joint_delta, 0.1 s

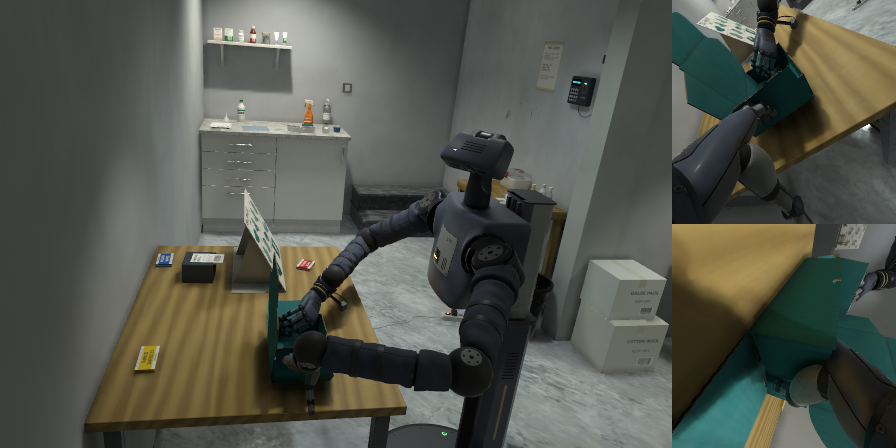R joints 40 42 -68 110 21 -32 -33, 552 -64 29, 82 0 -58, -2 100 -3, 0, tips 16 38 124, 25 51 125, 4 50 124, -12 48 121, -27 48 109. L joints 57 57 -59 82 110 -76 -71, 525 291 79, 0 -4 -100, -5 100 -4, 96, tips 15 34 109, 21 -125 111, 4 -126 112, -12 -127 108, -29 -120 89. Torso joints 650. Base. Camera 654 1284 861, -16 -93 -34, -99 14 8

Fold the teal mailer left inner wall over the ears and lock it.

R463496514485444534504500t504530485i495485493m501495497r500498499l500500500 L483476524479551501469500t500490507i500512509m500512508r500512510l501511510 T499 B500500500
